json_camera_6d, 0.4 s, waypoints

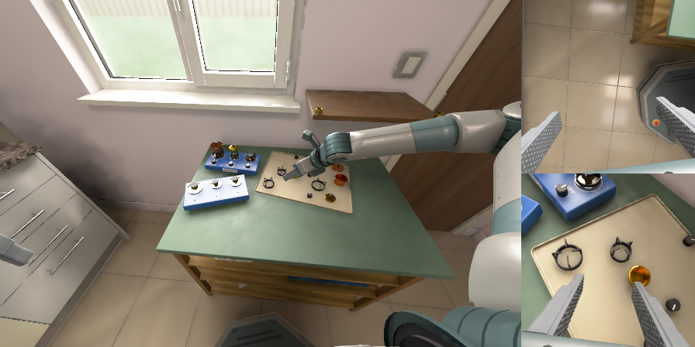R 133 2 715, -31 28 91, 83 -38 41, 66. L -505 160 308, 0 73 69, 99 -12 12, 128. Base. Head -10 43. Camera 1354, 0 -73 -69
{"right": {"position": [0.133, 0.002, 0.715], "rotation": [-0.463, -0.879, 0.114, 0.829, -0.384, 0.406], "gripper": 0.066}, "left": {"position": [-0.505, 0.160, 0.308], "rotation": [-0.167, -0.677, 0.716, 0.986, -0.116, 0.120], "gripper": 0.128}, "base": [0.000, 0.000, 0.000], "head": [-0.168, 0.756]}

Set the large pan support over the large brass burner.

{"right": {"position": [0.252, 0.017, 0.732], "rotation": [-0.452, -0.884, 0.120, 0.838, -0.375, 0.397], "gripper": 0.066}, "left": {"position": [-0.505, 0.160, 0.308], "rotation": [-0.167, -0.678, 0.716, 0.986, -0.115, 0.122], "gripper": 0.128}, "base": [0.000, 0.000, 0.000], "head": [-0.167, 0.756]}
